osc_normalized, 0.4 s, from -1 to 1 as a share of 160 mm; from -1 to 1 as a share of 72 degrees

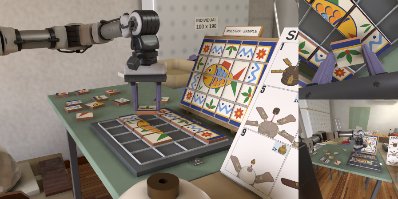R 632 -327 60, 0 1 -100, -72 70 1, 51. Base. Camera 181 -928 285, 59 77 -26, 79 -62 -4

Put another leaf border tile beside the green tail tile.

[-0.226, -0.535, -0.008, -0.006, -0.002, 0.213, 0.18, 0.000, 0.000, 0.000]
